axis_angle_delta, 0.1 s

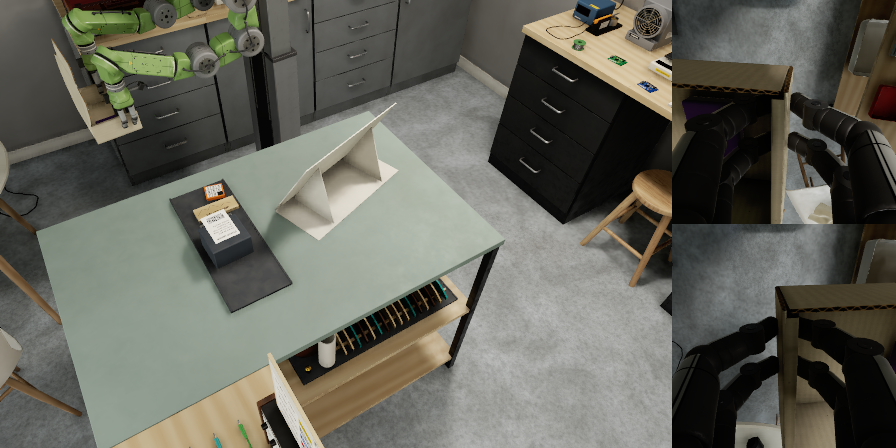R 530 -116 960, 0 10 -99, 0 99 10, 4, tips 19 -10 146, 18 11 146, -18 10 146, -18 -10 146. L 530 127 960, 0 -10 -99, 0 99 -10, 4, tips 19 9 146, 18 -11 146, -18 -11 146, -18 9 146. Base. Camera 806 1741 2075, -40 -54 -75, -81 59 1

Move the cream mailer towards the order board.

right position: -0.1 0.0 0.1; rotation: 0.79 -0.34 0.52 0.2; gripper: 0.0; thumb: 0.0 1.2 -0.6; index: 0.0 -2.1 -1.1; middle: 0.0 -1.8 -0.8; ring: 0.0 1.8 -0.8
left position: 0.0 0.0 0.1; rotation: -0.11 -0.81 0.57 0.2; gripper: 0.0; thumb: 0.0 -1.3 -0.6; index: 0.0 1.9 -0.9; middle: 0.0 1.9 -0.9; ring: 0.0 -1.7 -0.8
base: 0.6 0.1 0.5
